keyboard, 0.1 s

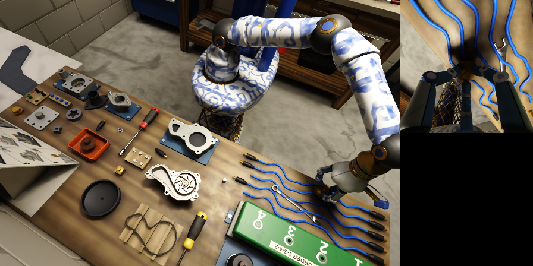R 432 624 212, 0 100 0, -100 0 -4, 26, tips 0 -20 147, 18 11 147, -19 11 146. Base. Camera 671, 5 84 55, 100 -5 0

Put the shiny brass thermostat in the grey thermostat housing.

> x14 thumb 0 -3 0 index 3 1 0 middle 2 -1 0
